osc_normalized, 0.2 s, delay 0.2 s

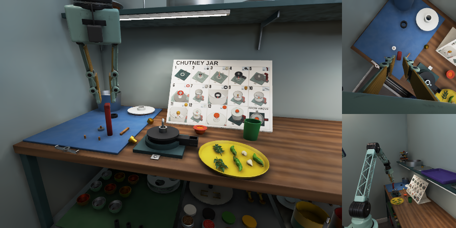R 904 -138 156, 21 -16 -97, -61 -79 0, 30. Camera 416 180 266, 55 -78 -30, -81 -58 1

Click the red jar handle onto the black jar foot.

[0.017, -0.012, -0.084, 0.000, 0.000, -0.007, 0.66]
